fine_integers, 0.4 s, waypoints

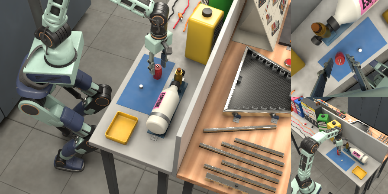R 477 -98 64, 0 -1 -100, -70 -71 1, 52. Base. Camera 515 -1156 1278, -5 59 -80, 100 8 -1
47662,-9839,6400,28931,-11897,67,5159,0,0,0

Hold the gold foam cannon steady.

49669,-11329,12293,28883,-10634,2437,5160,-11,2,0
